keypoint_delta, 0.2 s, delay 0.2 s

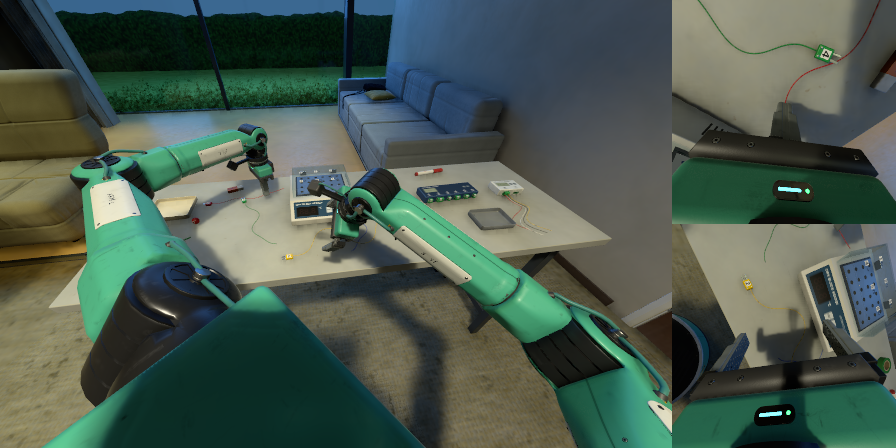R -17 392 425, -40 79 46, 8 -47 88, 110. L -266 483 711, 0 100 -1, -60 0 80, 0. Camera 515, 0 67 74, 100 0 0

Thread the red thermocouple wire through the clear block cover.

R500500500500500500500500500 L500482500500499500500499500
